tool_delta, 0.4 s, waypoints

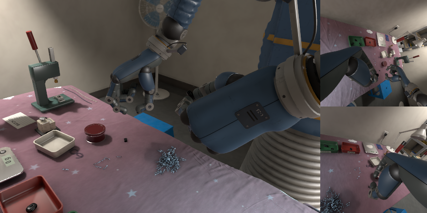R -85 401 741, 1 99 -10, -99 -1 -14, 11, tips 29 49 176, 32 100 179, 10 70 120, -18 65 107. L 83 227 486, -15 32 93, 74 -60 32, 0, tips 27 -59 198, 31 -89 200, 11 -72 101, -19 -69 90. Camera 530, 2 45 89, 100 -3 0

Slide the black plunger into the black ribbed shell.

R453521561500488509498t500502500i500499500m500500499r500500500 L500500500t503480494i503521492m500500500r500500500
